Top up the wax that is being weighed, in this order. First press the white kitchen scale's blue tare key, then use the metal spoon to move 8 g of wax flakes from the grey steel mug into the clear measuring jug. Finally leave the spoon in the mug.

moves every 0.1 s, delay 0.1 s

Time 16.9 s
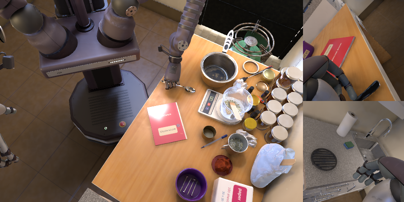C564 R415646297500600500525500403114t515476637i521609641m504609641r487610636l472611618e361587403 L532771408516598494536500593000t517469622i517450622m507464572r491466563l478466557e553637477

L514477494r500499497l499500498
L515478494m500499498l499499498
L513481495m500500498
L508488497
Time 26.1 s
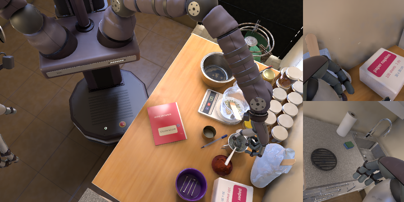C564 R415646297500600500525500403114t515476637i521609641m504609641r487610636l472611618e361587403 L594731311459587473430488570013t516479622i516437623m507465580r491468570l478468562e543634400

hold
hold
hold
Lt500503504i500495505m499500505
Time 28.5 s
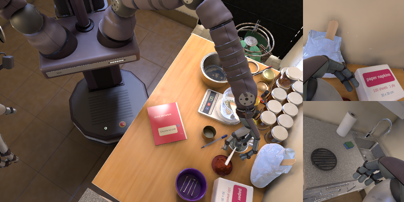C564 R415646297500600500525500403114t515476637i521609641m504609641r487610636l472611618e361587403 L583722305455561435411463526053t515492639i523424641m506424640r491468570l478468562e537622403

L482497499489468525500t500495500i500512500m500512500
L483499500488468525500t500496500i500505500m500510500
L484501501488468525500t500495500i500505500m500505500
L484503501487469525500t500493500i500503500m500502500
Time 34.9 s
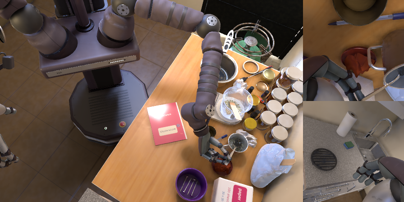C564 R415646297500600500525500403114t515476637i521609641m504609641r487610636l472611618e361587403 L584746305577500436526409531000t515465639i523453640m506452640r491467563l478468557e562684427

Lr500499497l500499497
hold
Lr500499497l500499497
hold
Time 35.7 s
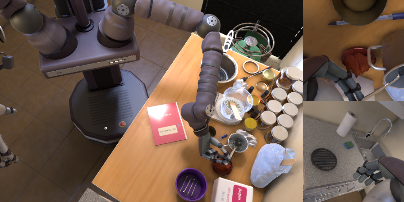C564 R415646297500600500525500403114t515476637i521609641m504609641r487610636l472611618e361587403 L584746305577500436526409531000t515465639i523453640m506452640r491463558l477465552e562684427

hold
L500491502496500504500
L501481503490499508500
L503469506482499514500
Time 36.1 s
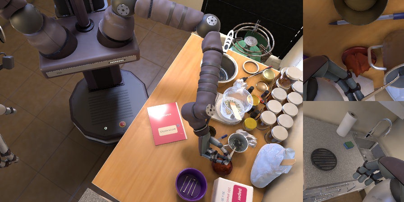C564 R415646297500600500525500403114t515476637i521609641m504609641r487610636l472611618e361587403 L585744305577500436529411535000t515465639i523452640m506452639r491463558l477465552e563684429

L505461508476499519500e504510542
L507459511473499522500e501518545
L508464512472500522500e498523545
L508481512477500517500
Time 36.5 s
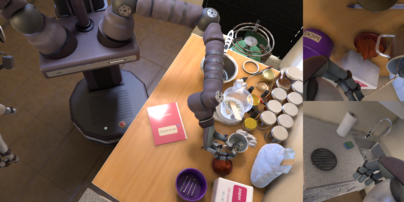C564 R415646297500600500525500403114t515476637i521609641m504609641r487610636l472611618e361587403 L587732308578501438547433557000t515465639i523452640m506452639r491463558l477465552e564688443

L505500509484500511500
L502516505495500503500
L500523501504499495500
L498526496515497488500
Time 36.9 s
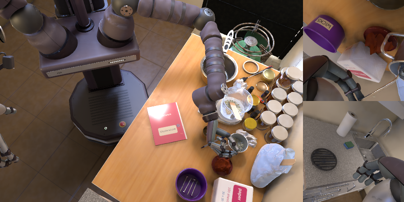C564 R416646297500600500525500403114t515476637i521609641m504609641r487610636l472611618e361587403 L588734310578500438551443564000t515465639i523453640m506452639r491463558l477465552e562696448

L496526492523495483500
L495523489528495480500
L494520488530496479500
L492514488531500481500
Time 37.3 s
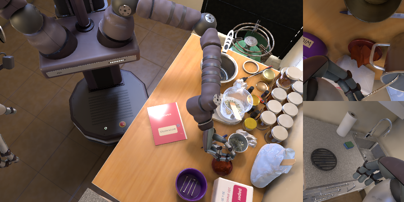C564 R416646297500600500525500403114t515476637i521609641m504609641r487610636l472611618e361587403 L587743306581500441534418547000t515465639i523453640m506452639r491463558l477465552e562691434

L489509488532503483500
L487504490530506483500
L485502492527507483500
L487499494523505481500
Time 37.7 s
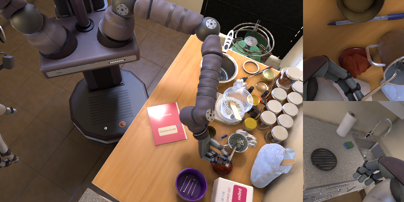C564 R415646297500600500525500403114t515476637i521609641m504609641r487610636l472611618e361587403 L584746303578504438517403515000t515465639i523452641m506453639r491463558l477465552e561681419

L490496493519501480500t500484495m499506498l500499500
L492495492519499479500
L493494492520499480500
L494494494519499483500
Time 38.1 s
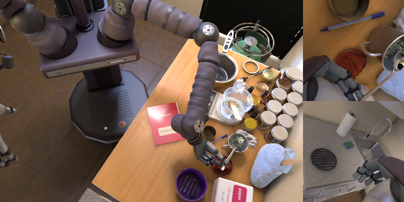C564 R415646297500600500525500403114t515476637i521609641m504609641r487610636l472611618e361587403 L581745300578500437493401492000t515465639i523452641m505453640r491463558l477464552e556677407

L495495496516500487500
hold
L498498499505500496500
hold
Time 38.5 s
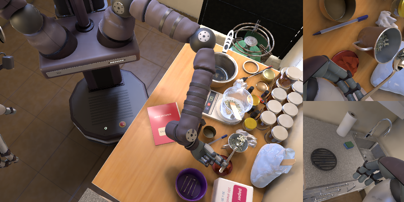C564 R415646297500600500525500403114t515476637i521609641m504609641r487610636l472611618e361587403 L580744299578500437482404478000t515465639i523452641m505453640r491463558l477464552e553676400

hold
L500499501500499500500
hold
hold
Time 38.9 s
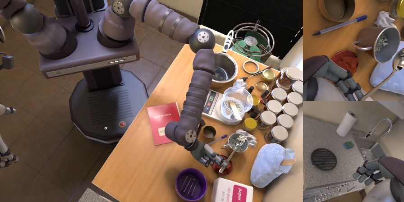C564 R415646297500600500525500403114t515476637i521609641m504609641r487610636l472611618e361587403 L580744299578500438482404478000t515465639i523452641m505453640r491463558l477464552e552676400

hold
hold
hold
L500489499500499499500e500500500
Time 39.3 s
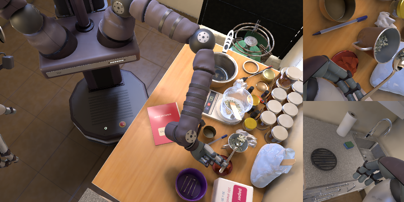C564 R415646297500600500525500403114t515476637i521609641m504609641r487610636l472611618e361587403 L580744299578500438482404478000t515465639i523452641m505453640r491463558l477464552e552676400

L501478497501497499500
L503461495502494498500
L505450495503492498500
L505445498503491498500
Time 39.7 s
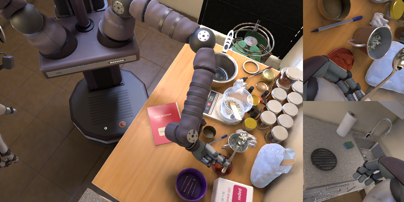C564 R415646297500600500525500403114t515476637i521609641m504609641r487610636l472611618e361587403 L581735298581500442482405475000t515465639i523452641m505453640r491463558l477464552e552672398

L504448506503491498500
L502460521502492499500
L499472537501492499500
L499485550500492499500e514485527
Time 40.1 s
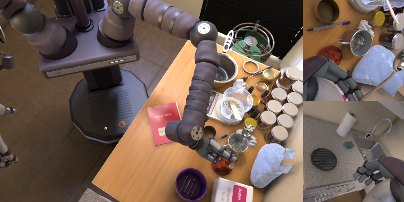C564 R415646297500600500525500403114t515476637i521609641m504609641r487610636l472611618e361587403 L582721303586500450483406471000t515465639i523452641m505453640r491463558l477464552e552663400

L499492557500491499500
L501498559500489500500
L503501558499489500500
L503501550495490502500
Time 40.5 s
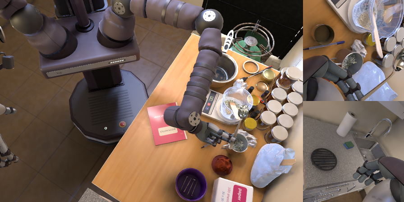C564 R415646297500600500525500403114t515476637i521609641m504609641r487610636l472611618e361587403 L583719322591500459486406469000t515465639i523452641m505453640r491463558l477464552e557659410

L503499539489492505500
L501495526480495510500
L501491517472497514500e514500546
L500488513469500516500t499484495e514503554
